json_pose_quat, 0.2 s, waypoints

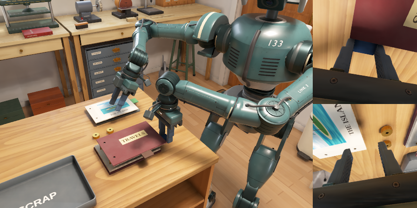R 452 -378 84, 50 -15 -85, 28 96 0, 44. L 439 -127 58, 0 0 -100, -27 -96 0, 35. Base. Camera 955 269 617, -63 -54 -55, -66 75 1
{"right": {"position": [0.452, -0.378, 0.084], "rotation": [0.270, 0.138, 0.952, -0.040], "gripper": 0.044}, "left": {"position": [0.439, -0.127, 0.058], "rotation": [0.001, -0.990, 0.138, 0.000], "gripper": 0.035}, "base": [0.000, 0.000, 0.000]}

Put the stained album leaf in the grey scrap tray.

{"right": {"position": [0.445, -0.315, 0.076], "rotation": [0.269, 0.136, 0.953, -0.040]}, "left": {"position": [0.416, -0.049, 0.065], "rotation": [-0.001, -0.990, 0.138, 0.000], "gripper": 0.020}}
